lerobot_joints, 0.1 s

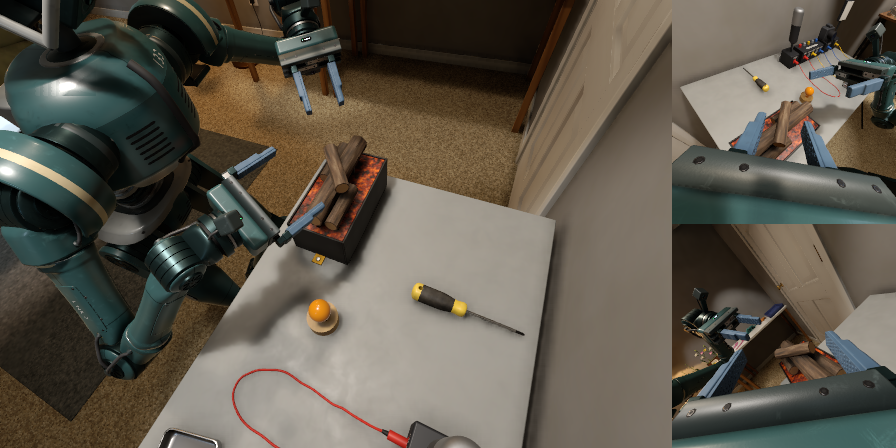R joints 8 26 -1 141 -107 59 7, 394 -91 235, 53 85 -7, 75 -51 -42, 110. L joints 48 40 -22 133 -102 80 5, 407 80 261, 41 -74 -53, -89 -46 -4, 50. Torso joints 305. Base. Camera 587 -409 628, -22 52 -82, 97 23 -11
{"right_j1.pos": 7.9, "right_j2.pos": 26.3, "right_j3.pos": -0.6, "right_j4.pos": 140.8, "right_j5.pos": -107.1, "right_j6.pos": 58.5, "right_j7.pos": 7.1, "right_grip.pos": 100, "left_j1.pos": 47.9, "left_j2.pos": 39.8, "left_j3.pos": -21.9, "left_j4.pos": 132.6, "left_j5.pos": -101.5, "left_j6.pos": 80.5, "left_j7.pos": 5.2, "left_grip.pos": 45, "t1.pos": 305.2, "forward.pos": 0.0, "left.pos": 0.0, "turn_left.pos": 0.0}

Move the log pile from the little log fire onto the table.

{"right_j1.pos": 7.9, "right_j2.pos": 26.3, "right_j3.pos": -0.6, "right_j4.pos": 140.8, "right_j5.pos": -107.0, "right_j6.pos": 58.5, "right_j7.pos": 7.1, "right_grip.pos": 100, "left_j1.pos": 46.1, "left_j2.pos": 36.8, "left_j3.pos": -28.0, "left_j4.pos": 130.1, "left_j5.pos": -105.8, "left_j6.pos": 79.2, "left_j7.pos": 3.9, "left_grip.pos": 45, "t1.pos": 305.2, "forward.pos": -0.1, "left.pos": 0.1, "turn_left.pos": 0.0}
